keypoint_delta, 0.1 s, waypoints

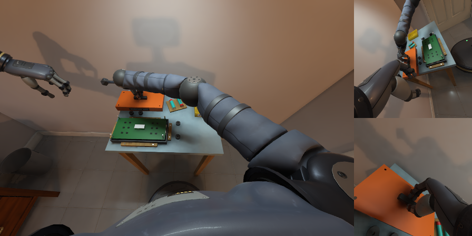R -224 502 517, 6 100 0, 4 0 100, 16, tips 14 29 125, 24 60 126, 6 60 126, -10 43 56, -22 42 51. L -475 331 351, 0 100 0, -95 0 -31, 36, tips 15 -21 125, 24 -72 125, 6 -72 126, -10 -40 66, -22 -39 60. Base. Head -14 55. Camera 564, 0 82 57, 100 0 0

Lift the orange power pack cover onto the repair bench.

R501496500498501486499500514t500493500i500510500m500510500r500499502l501499501 L500499500495501498504501501t500501500r500500499l500500500 B501500500 E502500
